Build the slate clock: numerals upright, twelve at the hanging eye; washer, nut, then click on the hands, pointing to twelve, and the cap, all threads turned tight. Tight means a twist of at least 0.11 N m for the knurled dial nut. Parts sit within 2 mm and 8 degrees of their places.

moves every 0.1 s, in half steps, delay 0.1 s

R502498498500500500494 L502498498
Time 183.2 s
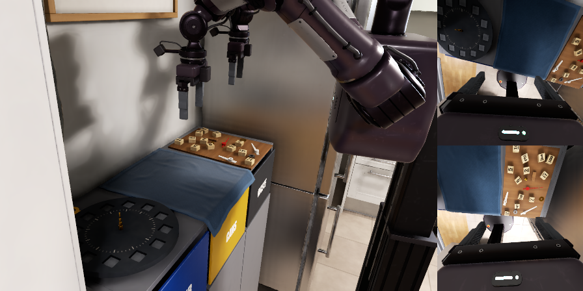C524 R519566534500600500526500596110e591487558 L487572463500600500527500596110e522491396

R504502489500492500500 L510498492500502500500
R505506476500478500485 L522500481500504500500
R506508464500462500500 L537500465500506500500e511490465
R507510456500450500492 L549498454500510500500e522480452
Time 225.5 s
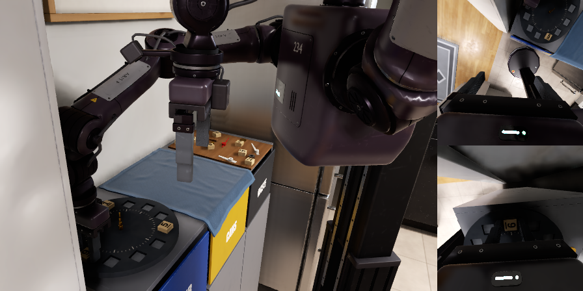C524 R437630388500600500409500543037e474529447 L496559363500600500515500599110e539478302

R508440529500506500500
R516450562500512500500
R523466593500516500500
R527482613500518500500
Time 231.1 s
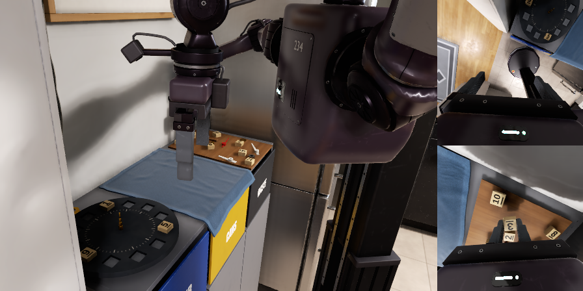C524 R480630566500600500494500600027e542527543 L496559364500600500515500599110e538478302

R482460412500450500500
R479474396500440500500
R478486390500436500500
R475492389500436498500
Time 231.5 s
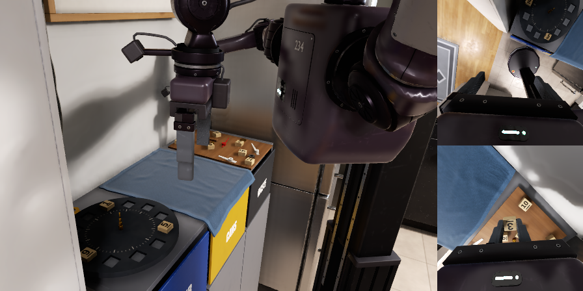C524 R475621546500600501454499589027e544527543 L496559364500600500515500599110e538478302

R475492389498436498500
R477494388498436500500
R477494388500436500500
R477492388500436500500
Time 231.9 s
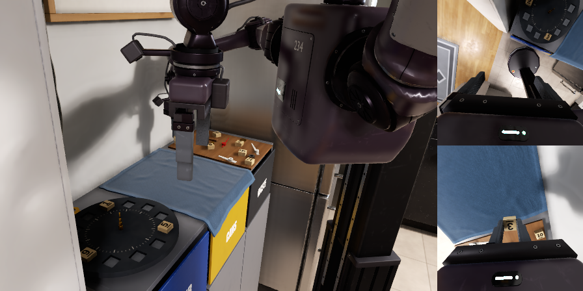C524 R469619522500600500417500556027e533526542 L496559364500600500515500599110e538478302

R477492388500436500500
R479494388498438500500
R479494388498438500500
R484494389500436500500e414494464
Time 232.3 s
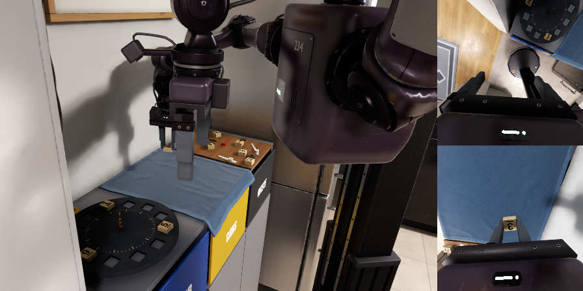C524 R464618497500600500400500509027e517526537 L496559364500600500515500599110e538478302

R487492386500436500500e415490457
R489492386498436500500e415494449
R495494386500436500500e417494441
R499494385500438500500e420492436
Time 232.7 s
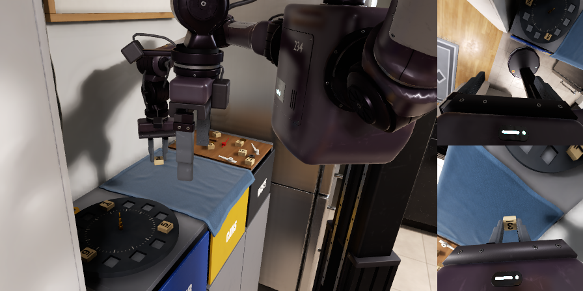C524 R460617472500600500408500460027e498524526 L496559364500600500515500599110e538478302

R502494387500438500500e425494429
R502500391498438500500e432500425
R502510399498442500500e441502421
R503526421500454500500
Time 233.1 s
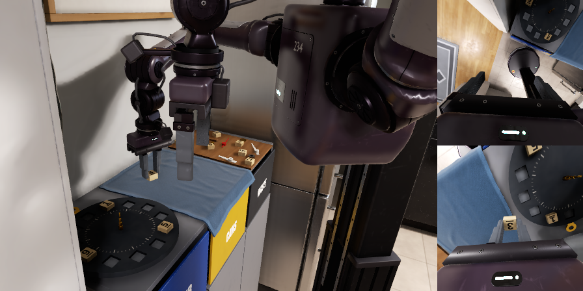C524 R460617447501600500438500422027e483523509 L496558364500600500515500599110e538478302

R502538446500466500500
R503538475498480502500
R503534495498490502500
R503520503
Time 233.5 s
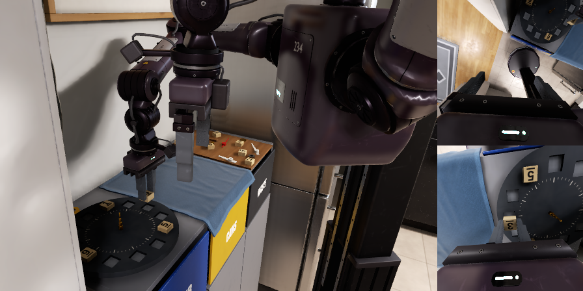C524 R460625437500600501457500410027e479527501 L496559363500600500515500599110e539478302

hold
hold
hold
R502506500
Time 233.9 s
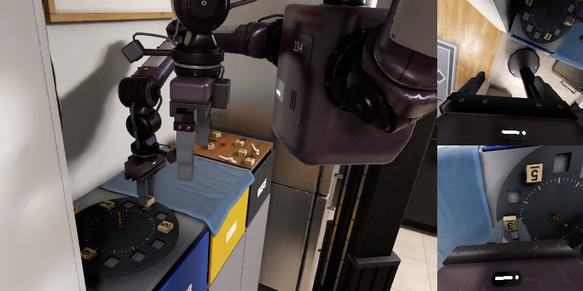C524 R460627437500600500458500409027e479528501 L496559364500600500515500599110e539478302

R504516501
R504518501
R504516501
R502512502
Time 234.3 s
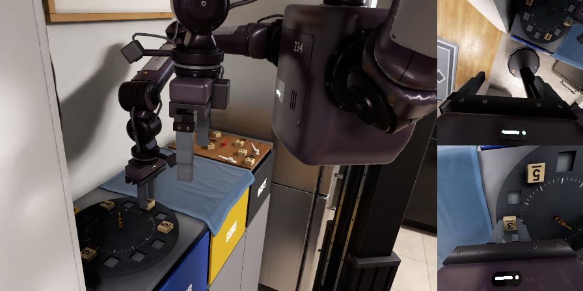C524 R460630437500600500458500409027e479529501 L496559364500600500515500599110e539478302

R502512500
R502506500
hold
hold
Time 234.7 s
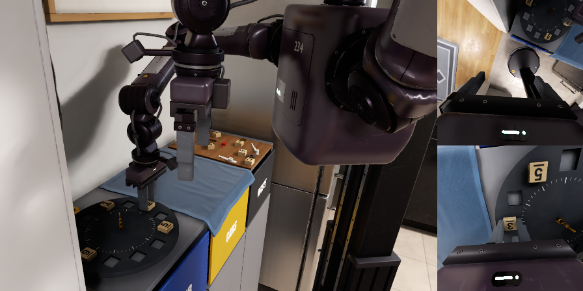C524 R460632437500600500458500409027e479530501 L496559364500600500515500599110e539478302

R502504500500500500510
hold
hold
hold
hold
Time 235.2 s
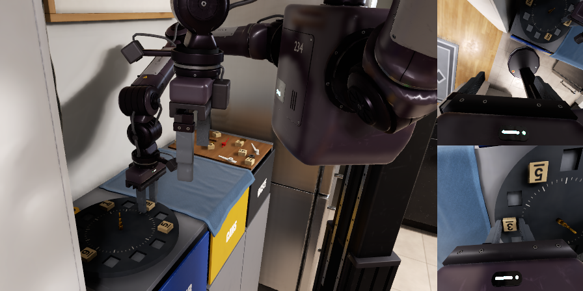C524 R460632437500600500458500409037e479530500 L495559363500600500515500599110e539478302

hold
R502488502
R502472502
R503456505
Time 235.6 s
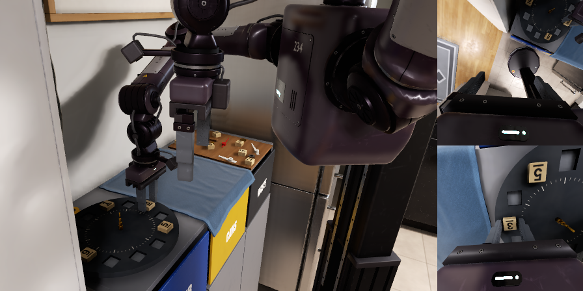C524 R460630437500600500458500409037e479529501 L496559364500600500515500599110e539478302

R505444515
R511446541500502498500
R518458574e541472567
R526474597
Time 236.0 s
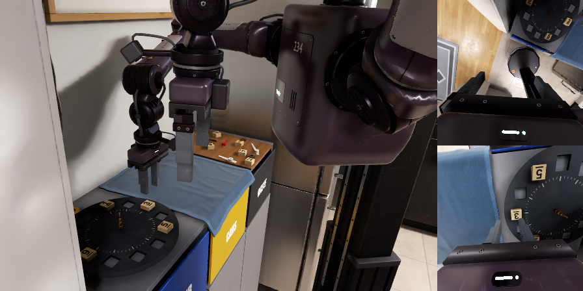C524 R462619446500600500457500410037e485523511 L496559363500600500515500599110e539478302

R529490612500502500500
R528502617
R528504617
R528504617
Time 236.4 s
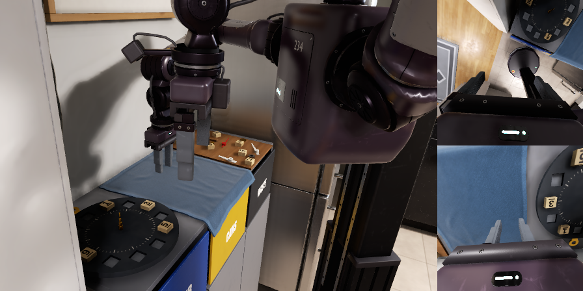C524 R468618472500600500456500410037e505523530 L496559364500600500515500599110e538478302

R529504614500502500500
R529504614500502500503
R529502614502502500500
R533502613
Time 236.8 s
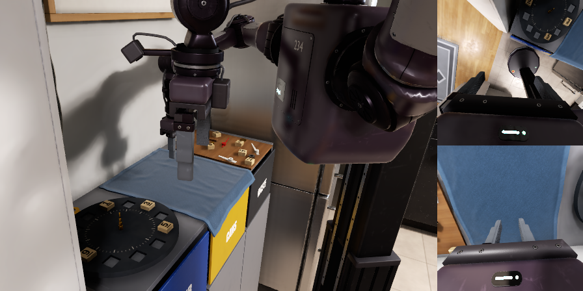C524 R475619498500600500455500411037e529525541 L496559364500600500515500599110e538478302

R539504610500502502500e597514513
R557506598500502500500e602516506
R581504580e604500499
R598502556502502502500e607480491
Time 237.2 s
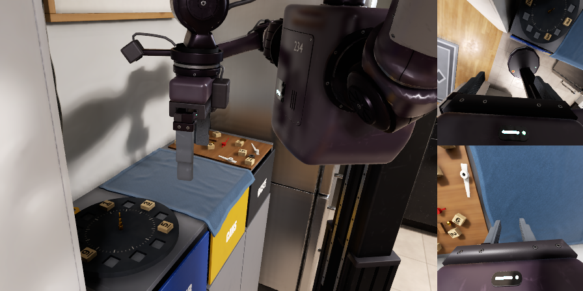C524 R487620520500600499454499411040e553527543 L495558364500600500515500599110e538478302

R613502530e612476479
R619502510500502500500e614482469
R618502498500502500500e611482457
R617504492e607478446
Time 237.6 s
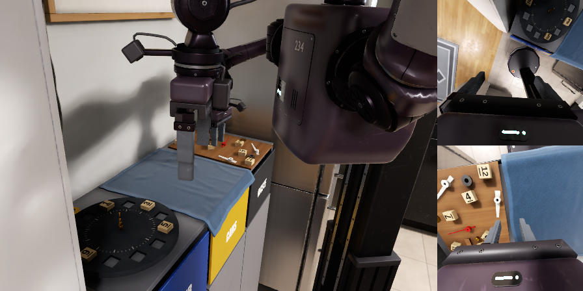C524 R513621524500600500453500412040e579522535 L496559364500600500515500599110e538478302

R610508490500502500500e588456444
R596516491e557438453
R576524493e522436471
R551530497e492450493
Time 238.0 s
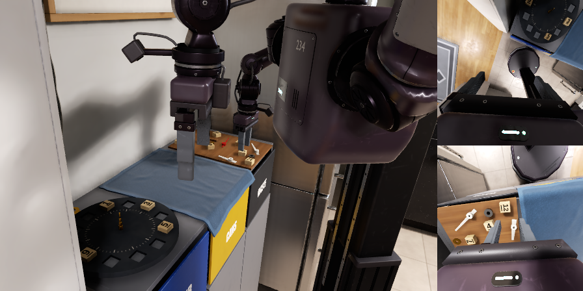C524 R534625522500600500452500412040e593511525 L496559364500600500515500599110e538478302

R522534499e474474514
R506528501e473492518
R502512500
hold
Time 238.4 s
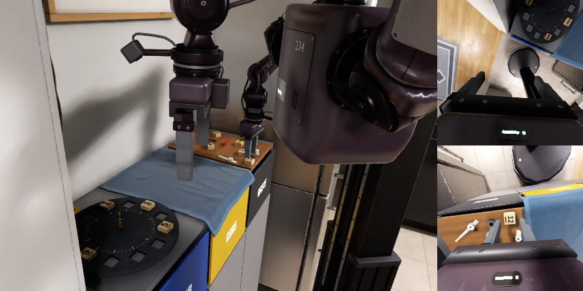C524 R537631523500600500452500412040e588507527 L495559364500600500515500599110e538478302

R503498497
hold
hold
R500512500e488504509
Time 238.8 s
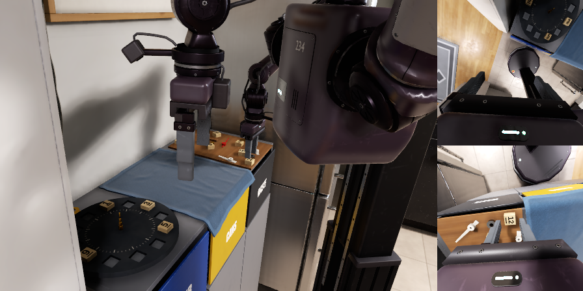C524 R537631523500600500452500412040e589507527 L496559364500600500515500599110e538478302

R500522500e477504515
R502520500e475500516
R504516499e478498513
R504512499e486500509
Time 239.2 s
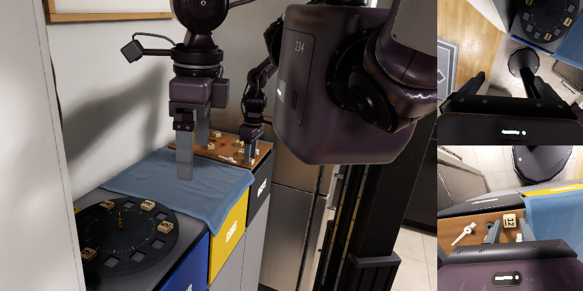C524 R537635523500600500452500412040e583507531 L496559364500600500515500599110e538478302

R503506497
R502504498
R502502498500500500477
hold
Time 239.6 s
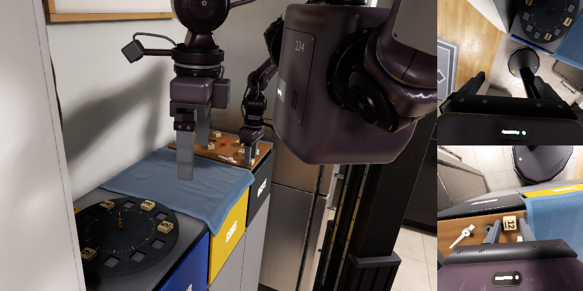C524 R537637523500600500452500412040e582508532 L496559364500600500515500599110e538478302

R502500500
hold
hold
hold
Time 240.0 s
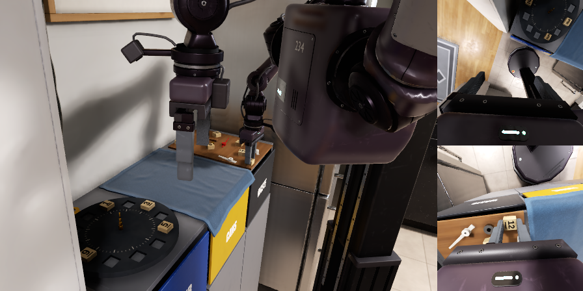C524 R537637523500600500452500412027e582508532 L496559364500600500515500599110e538478302

R502496498
R502482500
R502466500e504470489
R494452499500504500500e497458488
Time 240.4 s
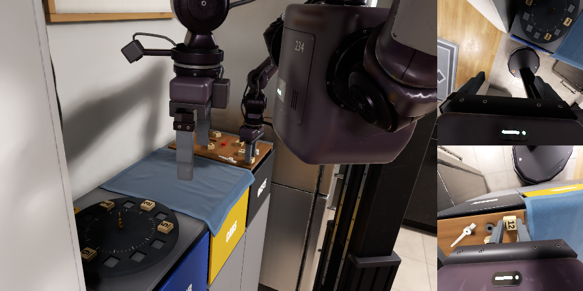C524 R537634523500600500452500412027e583507531 L496559364500600500515500599110e538478302

R482442502500506500500
R453448508500512500500
R423460515500520500500
R402476522500524500500
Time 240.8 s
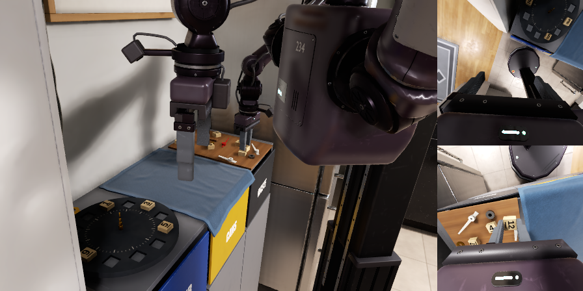C524 R526622525500600500443500418027e580502531 L496559363500600500515500599110e538478302

R391488524500528500500e432548546
R385494519500530500500e424554544
R387494509502528500500e416550537
R393494487502528500500
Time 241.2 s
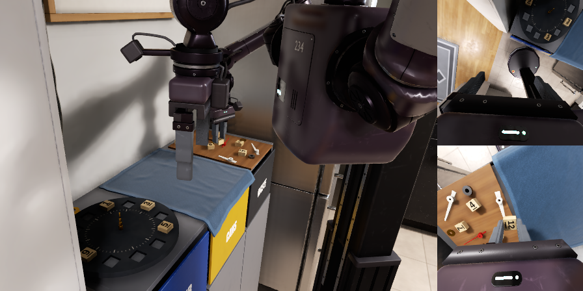C524 R504621529500600499428500430027e568510538 L495559364500600500515500599110e538478302

R398494463500530502500
R408494438500530502500
R421494419502528500500
R433494408502528500500
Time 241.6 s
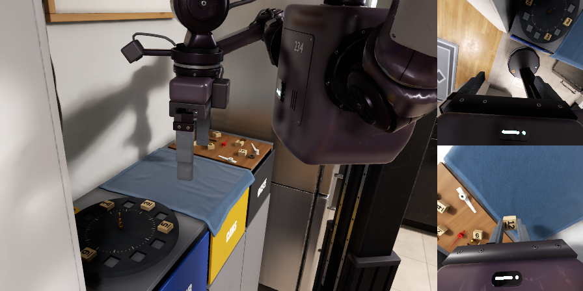C524 R480620517500600500413500450027e542522543 L496559364500600500515500599110e538478302

R440494403500530502500
R445494400500530502500
R447494399500530500500e397530470
R445494398500530500500
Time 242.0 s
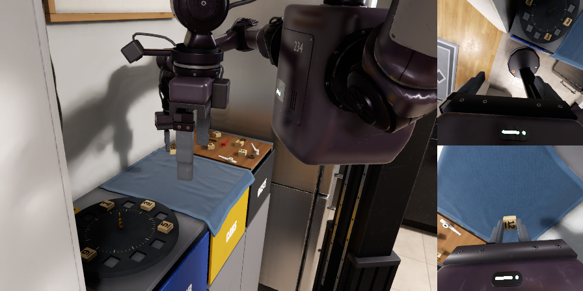C524 R466619495500600500404500471027e521529538 L496559364500600500515500599110e538478302

R443492398500528500500
R445494398498528500500e399504441
R445494398498530500500e401476434
R443492400500530502500e403464421
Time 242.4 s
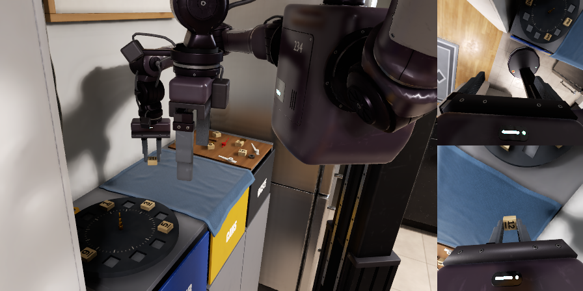C524 R453618472500600499400500493027e499529526 L495559364500600500515500599110e538478302

R445494400500530502500e409464412
R445494400500530500500e419462403 Le496500501
R445494401500528500500e430460395
R443494402500528502500e442482394
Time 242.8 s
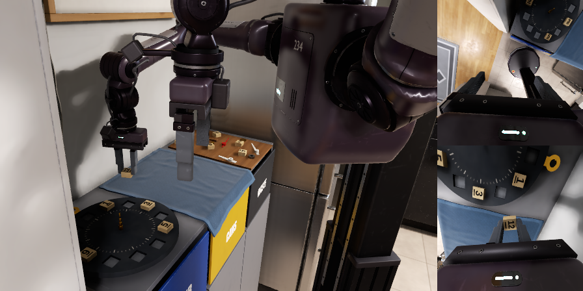C524 R440617450501600500401501516027e481521505 L496559364500600500515500599110e538478302

R445496401500528502500e452502396
R451504406498528500500e463514398
R455510416498524500500
R468526439500518502500
